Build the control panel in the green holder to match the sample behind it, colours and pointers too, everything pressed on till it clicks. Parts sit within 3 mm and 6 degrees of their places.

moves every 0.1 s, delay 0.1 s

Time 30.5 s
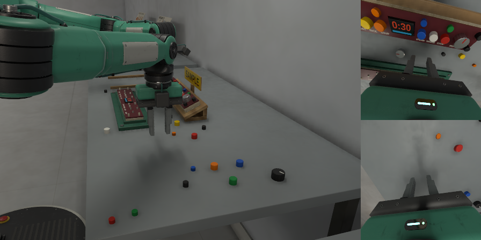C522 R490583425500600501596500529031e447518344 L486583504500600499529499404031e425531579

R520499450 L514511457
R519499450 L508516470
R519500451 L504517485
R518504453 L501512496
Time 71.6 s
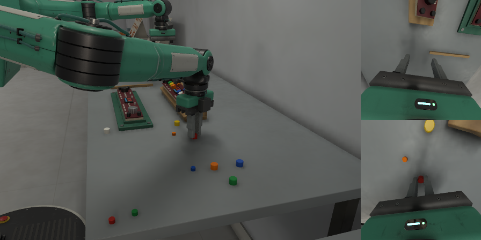C522 R512594449500600500569500572017e464523370 L480565590500600500403500478059e391514619

hold
R499493500
R499483500500502500500
R493472504500504500500
R483465512500507500500
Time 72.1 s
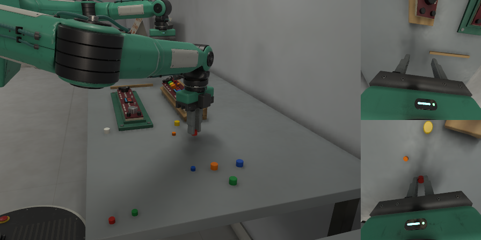C522 R512590449500600500571500571017e464522370 L480565590500600500403500478059e391514619

R473469520500510500500
R465481527500511500500
R459492532500511500500
R458497532500510500500e508500518
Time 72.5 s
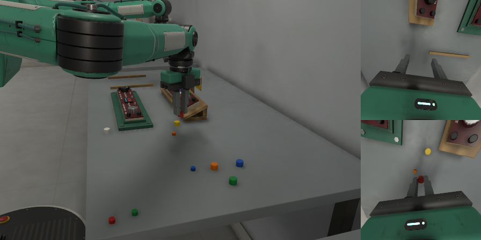C522 R500580458500600500580500560017e465518371 L480565590500600500403500478059e391514619

R457499532500510500500e508500518
R457499532501511500500
R457499532501511501500
R458498532500510501500
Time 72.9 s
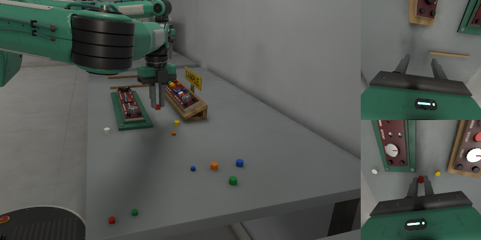C522 R482579472501600500588499547017e468518378 L480565590500600500403500478059e391514619

R458499531500510500500
R459499531500510500500
R465499526500509500500
R473498520501507500500
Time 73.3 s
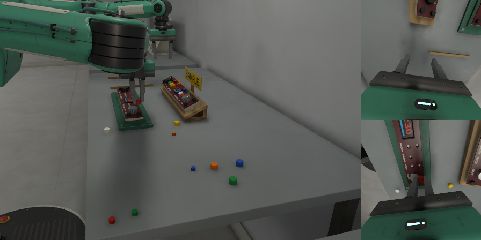C522 R464579485500600500594500533017e472521391 L480565590500600500403500478059e391514619

R484499511501504500500
R493499504
hold
hold
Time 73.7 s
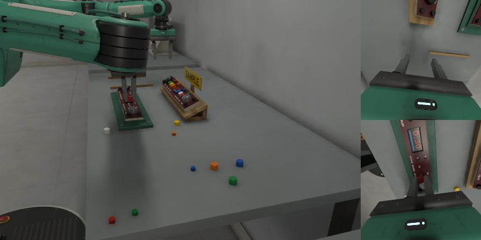C522 R459579490500600501596500528017e473522397 L480565590500600500403500478059e391514619

hold
hold
R499500498
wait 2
R500499499
hold
R500500499
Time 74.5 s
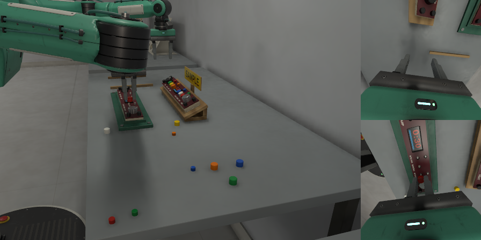C522 R459579489500600501596500529017e473522397 L480565590500600500403500478059e391514619

R499505499
R499511499
R499514499
R499514499
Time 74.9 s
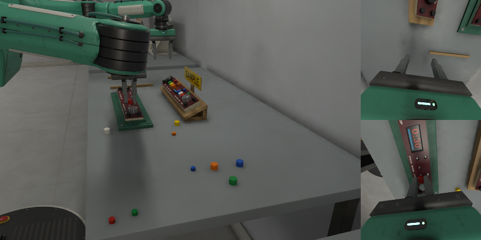C522 R459582489500600501596500529017e472523397 L480565590500600500403500478059e391514619

R499513500
R499513500
R499509499
hold
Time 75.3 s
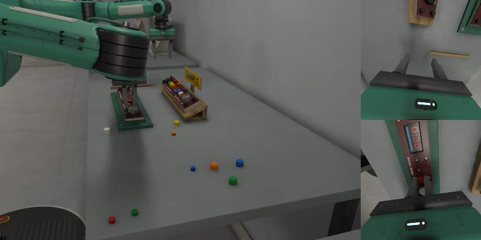C522 R459587490501600501596499529017e472526397 L480565590500600500403500478059e391514619

hold
hold
R499503499
R499500499500500500515
R499499499500500500506
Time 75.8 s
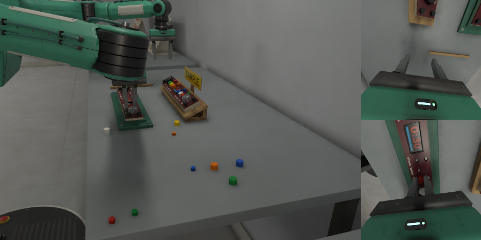C522 R459587490500600501596499529017e472526397 L480565590500600500403500478059e391514618

hold
hold
R499497499
R499486499
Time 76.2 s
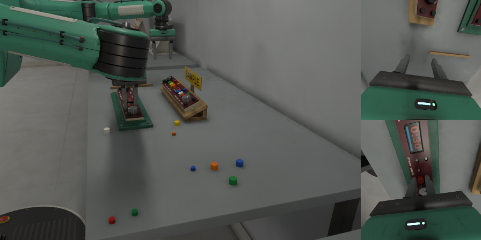C522 R459587490500600501596499529023e472526397 L480565591500600500403500478059e391514619

R501476497e502485499
R506482490
R513492481500500500513
R521499470
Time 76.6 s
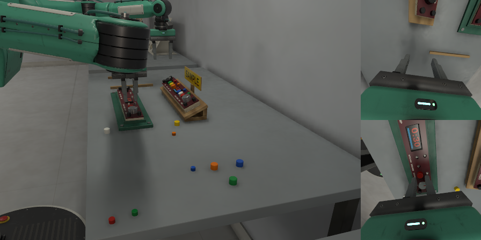C522 R460580488501600501596499529023e472522395 L480565591500600500403500478059e391515619

R528500462
R530500458
R531499457
R531499457
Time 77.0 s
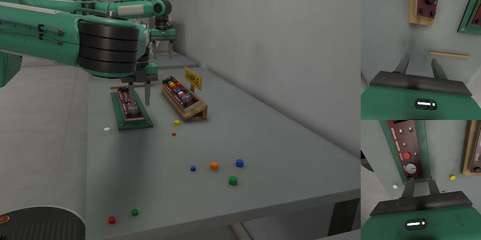C522 R471580474500600501596500529036e469520380 L480565590500600500403500478059e391515619

R531500457499501500500
R530500457e485495470
R530500458e486493474
R531500458
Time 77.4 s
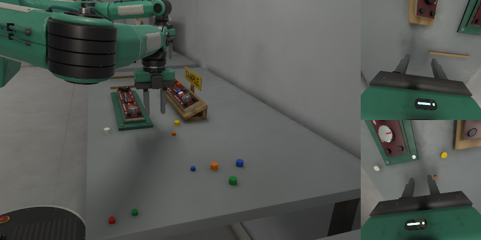C522 R485580456500600500596500528036e462519365 L480565590500600500403500478059e391514619

R531500457
R530499458
R531499457
R530500459
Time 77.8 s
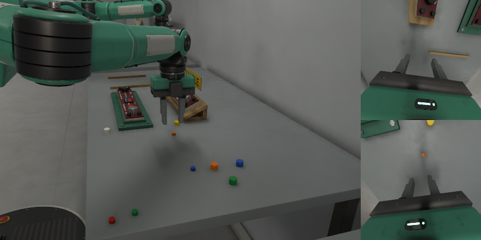C522 R498580438500600500596500528036e456517355 L480565590500600500403500478059e391514619

R530500458
R530500458
R531501458
R528507461e498500498
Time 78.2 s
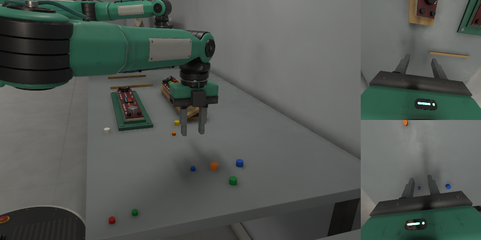C522 R512581420500600500596500528036e451517349 L480565590500600500403500478059e391514619

R524515466e501500501
R515519477e501505502
R507518489
R502511497
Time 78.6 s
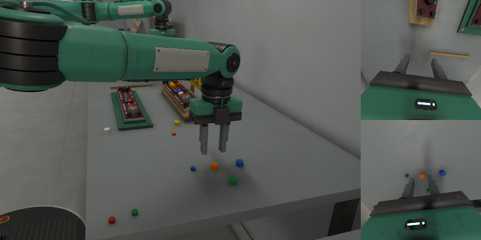C522 R522586406500600500596500528036e450517348 L480565590500600500403500478059e391514619

hold
hold
hold
hold
hold
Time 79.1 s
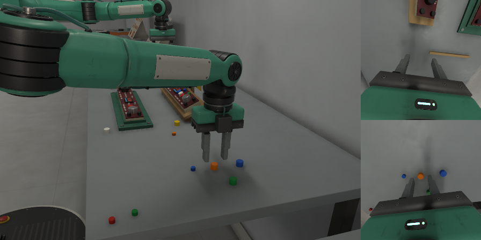C522 R523590405500600500596500528036e450519348 L480565590500600500403500478059e391514619

R499498501
R499498502
hold
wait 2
R498505500
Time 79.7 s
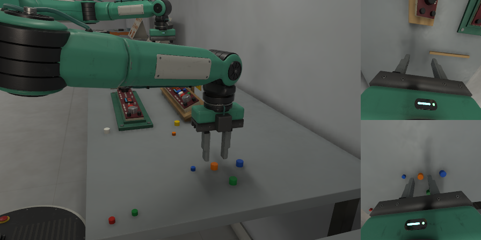C522 R523589406500600500596500528036e450518349 L480565590500600500403500478059e391514619

R498510499500500500494
R498511499
R499508500500500500496
R499505500
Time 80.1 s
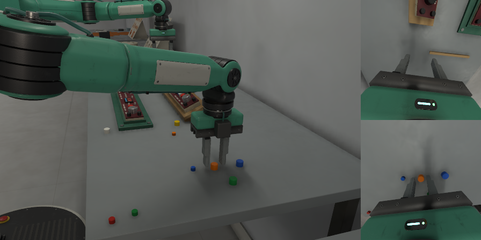C522 R523593406500600500596500528026e450520349 L480565590500600500403500478059e391514619

R499502500
hold
R498499501500500500482
hold
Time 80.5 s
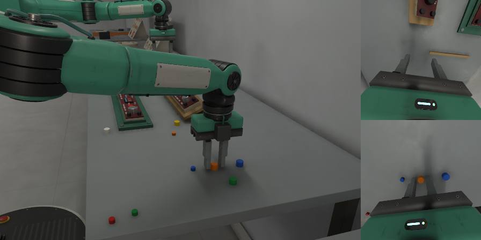C522 R523595406500600500596500528017e451520349 L480565590500600500403500478059e391514619

R499499500
hold
R499497500
R499487501
R497476503
R491467512
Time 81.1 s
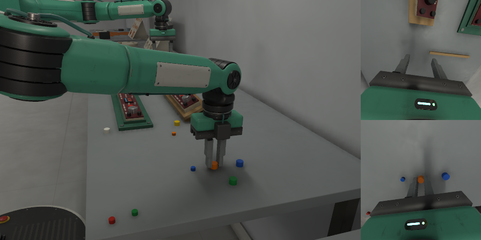C522 R523593406500600500596500528016e451520349 L480565590500600500403500478059e391514619

R485465524
R478475535
R474488542
R471496545e512498514
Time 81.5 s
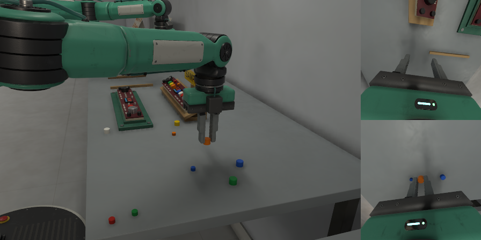C522 R517580415500600500596500528016e451516349 L480565590500600500403500478059e391514619

R471498546500500500500
R471498546
R470498546
R470499546
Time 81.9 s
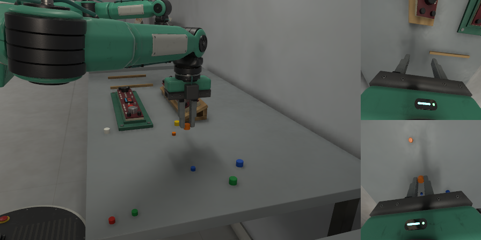C522 R505579434500600499596500528016e456516355 L480565590500600500403500478059e391514619

R471499546
R471499546
R471499546e517502531
R471499545e517501534
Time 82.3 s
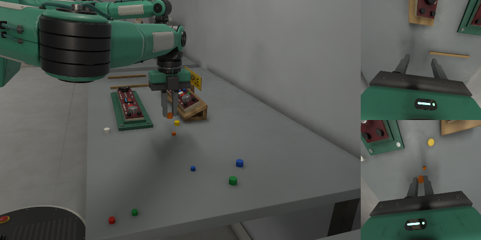C522 R492579454500600500596500528016e462518366 L480565590500600500403500478059e391514619

R470498546
R471499545
R472499545
R471499545
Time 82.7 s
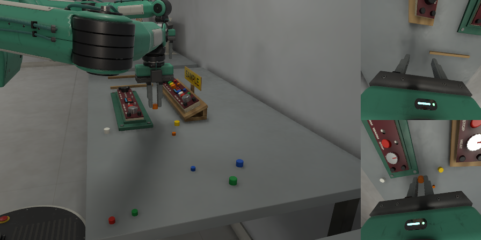C522 R480579473500600499596500528016e469519381 L480565590500600500403500478059e391514619

R471499545
R470499545
R470499545
R471498545
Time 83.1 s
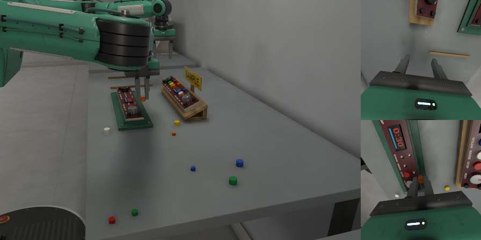C522 R468579492500600499596500528016e473521400 L480565590500600500403500478059e391514619

R472498545
R472499544
R473499541
R479499531
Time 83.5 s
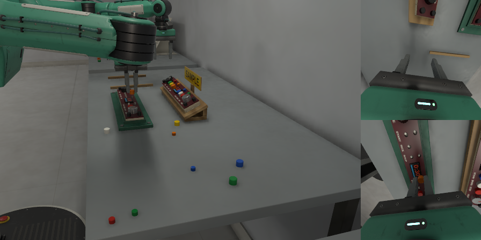C522 R456579512500600499596500528016e474522421 L480565591500600500403500478059e391514619

R485499522
R492499510
hold
R500499499
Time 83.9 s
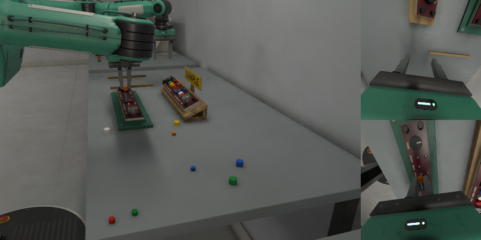C522 R449579522500600499596500528016e472523432 L480565591500600500403500478059e391514619

hold
R499500499
R500506498
R501512498
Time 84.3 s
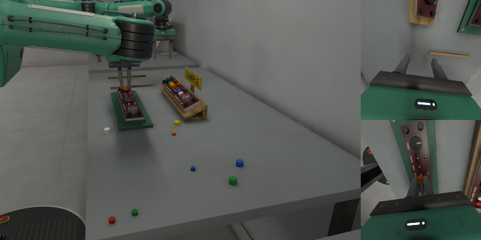C522 R449579522500600500596500528016e472523432 L480565591500600500403500478059e391514619

R501514498
R500513499
R499513499
R499513499
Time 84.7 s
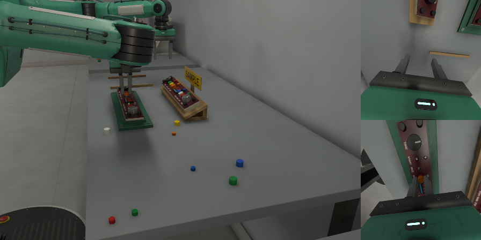C522 R449585522500600500596500528016e472526432 L480565591500600500403500478059e391514619

R499509499
hold
hold
R499503499
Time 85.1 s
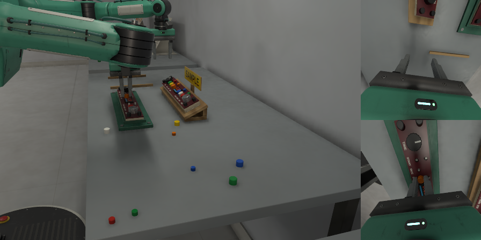C522 R449587522501600500596499528016e471527432 L480565590500600500403501478059e391514619

R499500499499500500515
R499499499500500500506
hold
hold
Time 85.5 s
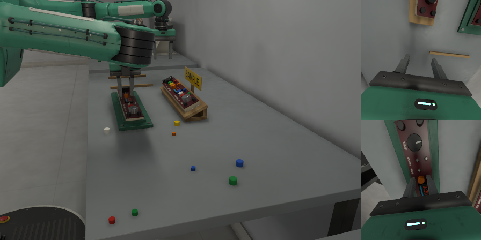C522 R449587522500600499596500528024e471527432 L480565591500600500403500478059e391515618

R499497498
R499486498
R501476497
R507480490
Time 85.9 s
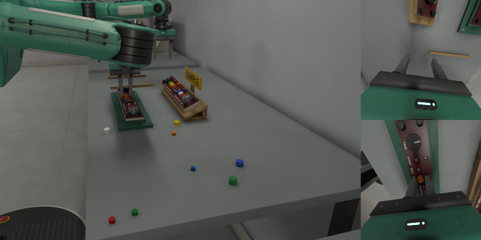C522 R449585522500600500596500528022e472526432 L480565591500600500403500478059e391514619

R514492481500500500514
R523499469
R529500461e504493460
R531500457e502494456
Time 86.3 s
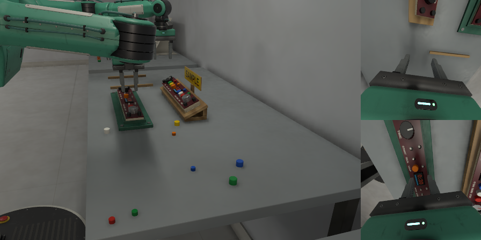C522 R455580515500600500596500528036e473523423 L480565591500600500403500478059e391514619

R532499457
R532500457
R532500457
R532499457
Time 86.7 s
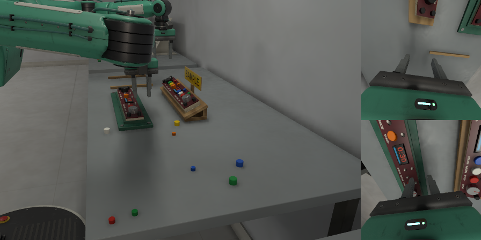C522 R470580497500600500596500528036e474521404 L480565590500600500403500478059e391514619

R533499456
R532499456
R532500457
R532500457
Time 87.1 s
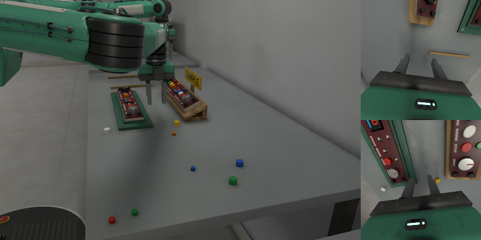C522 R484580479500600500596500528036e471520386 L480565590500600500403500478059e391514619

R532500457
R533500456
R532500457
R532499458
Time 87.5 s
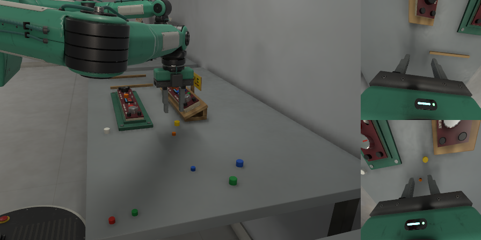C522 R498580461500600500596500528036e466519373 L480565590500600500403500478059e391514619

R532499458e491495482
R532499457
R532499457
R532500457
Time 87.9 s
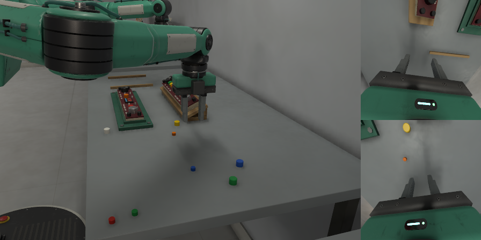C522 R513580443500600500596500528036e462517365 L480565590500600500403500478059e391514619

R533500457
R532500458
R532501457
R530507460
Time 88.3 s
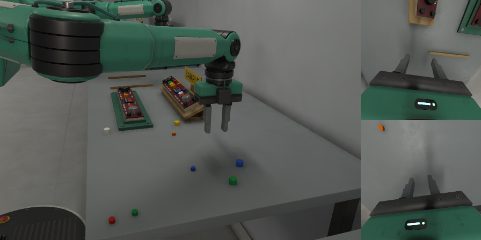C522 R527581425500600500596500528036e459517360 L480565590500600500403500478059e391514619

R527514464
R517519476
R507519489
R501511497
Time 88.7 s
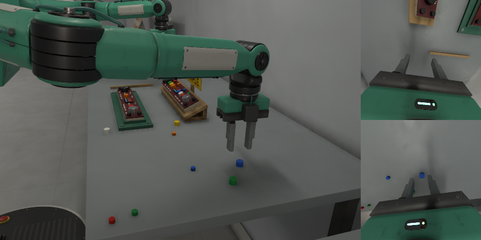C522 R539586410500600500596500528036e459519361 L480565590500600500403500478059e391514619

R500503500
hold
hold
R498504501
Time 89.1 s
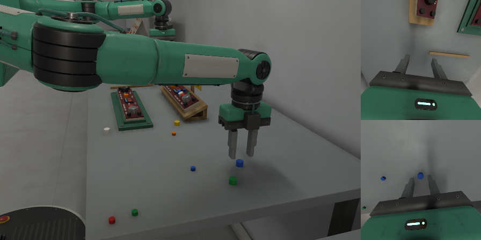C522 R539589409500600500596500528036e460521362 L480565590500600500403500478059e391514619

R497509502500500500494
R498511502
R499508501
R499504500
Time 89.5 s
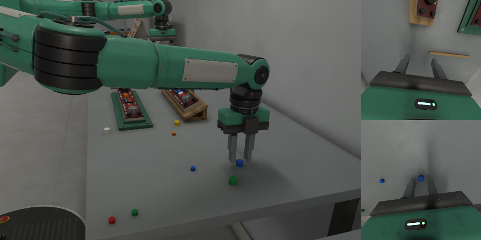C522 R539593410500600500596500528030e460522362 L480565590500600500403500478059e391514619

hold
hold
R499499500500500499496
hold
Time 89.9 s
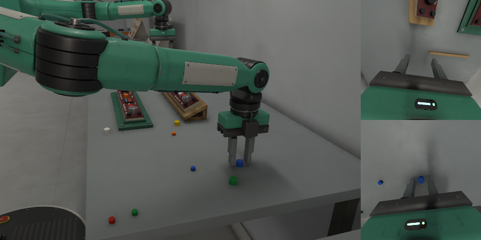C522 R539594410500600500596500528030e460523362 L480565590500600500403500478059e391514619

hold
hold
R499499500500500500481
hold
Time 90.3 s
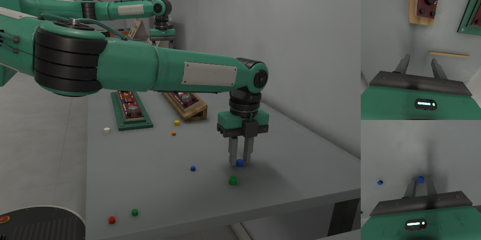C522 R539594410501600500596499528018e460523362 L480565590500600500403500478059e391514619

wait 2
R499493500
R498482500
R494471506
R485465516e502483498
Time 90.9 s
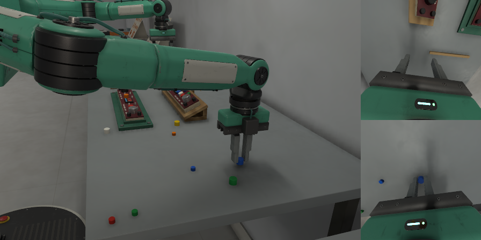C522 R539591410501600500596499528017e459521361 L480565590500600500403500478059e391514619

R476470526e500486498 Le504498499
R469481533
R465491539
R464498540500499501500
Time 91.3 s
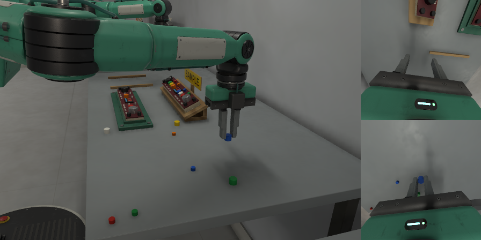C522 R530580420501600500596499528017e459516359 L480565590500600500403500478059e391513619

R464499540
R464499540
R463498540
R463499540
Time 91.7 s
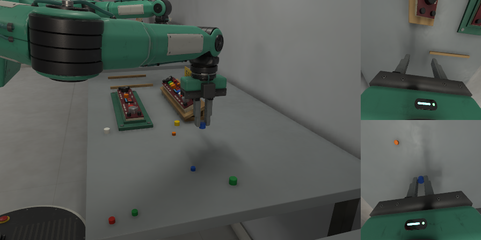C522 R515579436501600499596499529017e460517361 L480565590500600500403500478059e391514619

R463499540e510500517
R464499539
R465498539
R464499539
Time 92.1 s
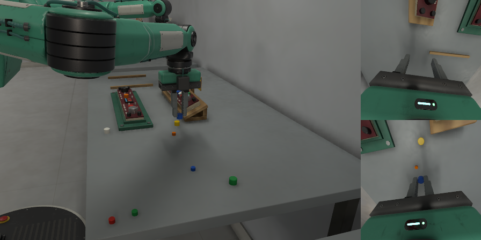C522 R499579453501600499596499529017e463517367 L480565590500600500403500478059e391514619

R464499539
R464499540
R465499539
R464499540
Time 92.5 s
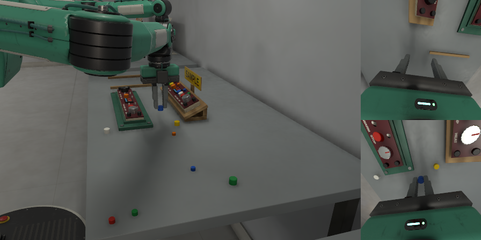C522 R484579470501600499596500529017e468519379 L480565590500600500403500478059e391514619

R464499539
R463499539e509503540
R464499538e508500540
R465499538e506503543
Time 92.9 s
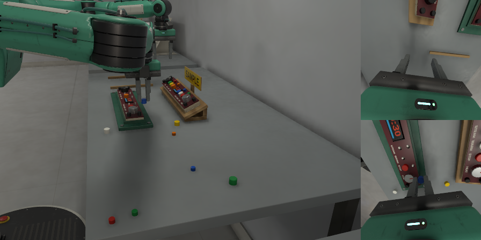C522 R469579487500600499596500529017e472520394 L480565590500600500403500478059e391513619

R470499532e504504536
R477498524
R486499514
R494499505
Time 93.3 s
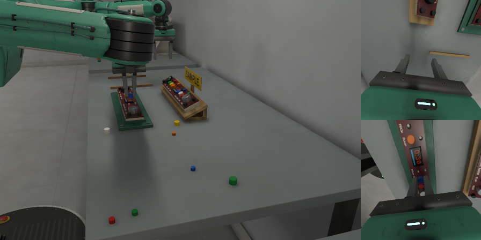C522 R456579501501600499596500529017e474521410 L480565591500600500403500478059e391514619

hold
R500499499
hold
hold
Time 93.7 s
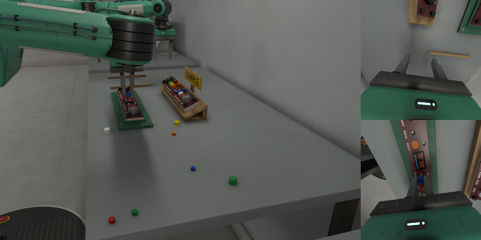C522 R455579502500600499596500529017e474521411 L480565590500600500403500478059e391514619

hold
R499499498
R499499497
hold
hold
